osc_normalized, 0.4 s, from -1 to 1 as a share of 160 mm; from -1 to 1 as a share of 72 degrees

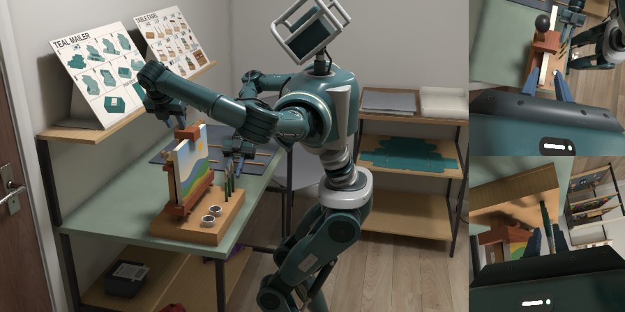R 291 126 111, -1 80 -59, -100 -1 1, 24. L 381 359 366, 1 -58 -82, -100 0 -1, 32. Base. Camera -198 1585 835, 29 -87 -39, -95 -30 -3

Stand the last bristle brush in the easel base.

[-0.002, -0.140, 0.102, 0.000, 0.000, 0.000, 0.57, 0.000, 0.000, 0.000, 0.000, 0.000, 0.000, 0.42, 0.000, 0.000, 0.000]
